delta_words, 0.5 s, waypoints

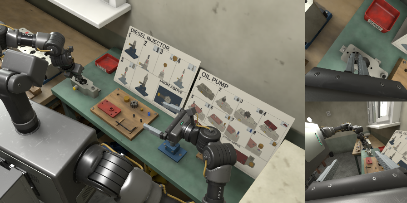R 6 896 746, -82 7 57, 57 -3 82, 110. L -384 1119 1196, 14 90 41, 94 1 -33, 11. Camera 1191, -1 74 67, 100 1 0

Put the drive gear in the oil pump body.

R right 0 L up 1 open 15
